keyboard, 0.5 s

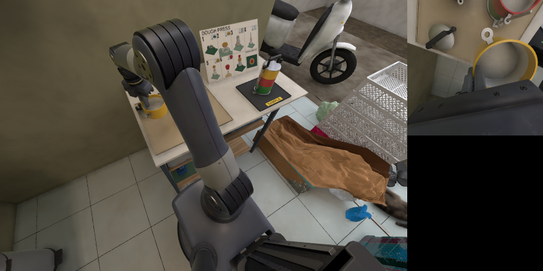R -265 512 502, 1 100 0, 93 -1 -37, 2. Base. Camera 718, 0 84 54, 100 0 0

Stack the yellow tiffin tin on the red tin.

> d54 r55 w41 e19 x2
